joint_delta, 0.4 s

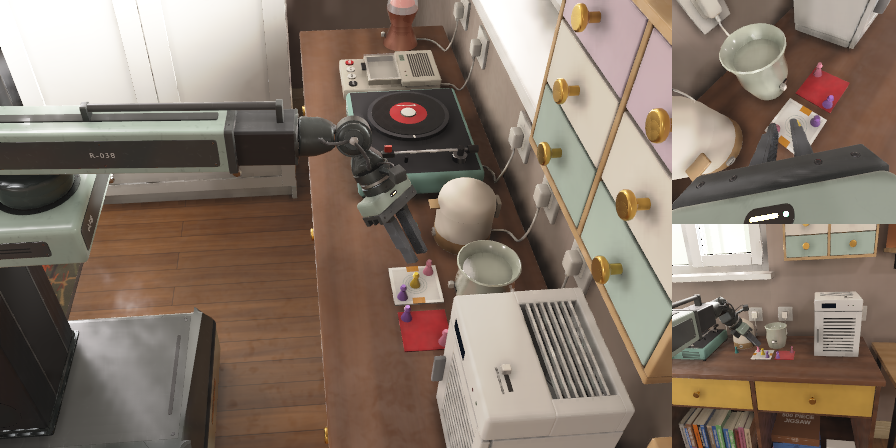R joints 4 89 -25 -62 45, 770 -142 67, 44 -41 -80, -67 -74 1, 22. Torso joints 532. Camera 559 -1020 996, 5 72 -69, 100 -7 -1

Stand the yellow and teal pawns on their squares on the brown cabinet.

R429491508522474512
